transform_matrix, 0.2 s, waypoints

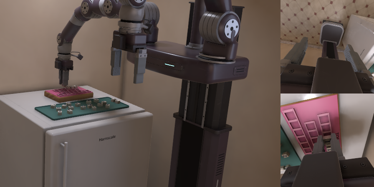R 98 -723 71, -1 -1 -100, 6 -100 1, 20. L 391 134 321, 0 0 -100, 0 -100 0, 94. Base. Camera 1075 960 554, -65 -72 -26, -76 65 8
right matrix: 0.998 0.061 -0.006 0.098 0.061 -0.998 -0.008 -0.723 -0.007 0.008 -1.000 0.071; gripper: 0.020
left matrix: 1.000 0.000 -0.002 0.391 0.000 -1.000 0.001 0.134 -0.002 -0.001 -1.000 0.321; gripper: 0.094
base: 0.000 0.000 0.000

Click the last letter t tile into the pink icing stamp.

right matrix: 0.998 0.060 -0.006 0.098 0.060 -0.998 -0.008 -0.723 -0.007 0.007 -1.000 0.062; gripper: 0.000
left matrix: 1.000 0.000 -0.001 0.391 0.000 -1.000 0.000 0.134 -0.001 0.000 -1.000 0.321
